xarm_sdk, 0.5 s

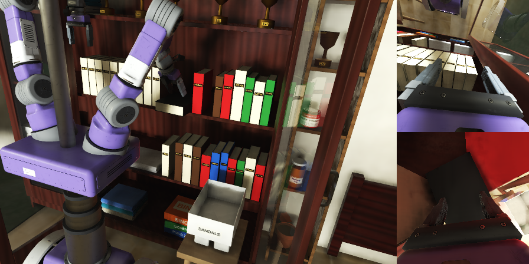R 458 -206 1042, 50 -17 -85, -33 -94 0, 76. L 390 265 1223, 0 0 -100, 0 100 0, 94. Camera -719 -700 1387, 88 28 -40, 33 -94 6
right.set_servo_cartesian([458.2, -205.7, 1042.1, -179.8, -31.7, -19.6])
right.set_gripper_position(689)
left.set_servo_cartesian([390.0, 265.3, 1223.1, -180.0, 0.0, 180.0])
left.set_gripper_position(850)

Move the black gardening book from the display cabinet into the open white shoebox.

right.set_servo_cartesian([458.3, -205.8, 1040.6, -179.8, -31.7, -19.6])
left.set_servo_cartesian([390.0, 265.6, 1262.0, -180.0, 0.0, 180.0])
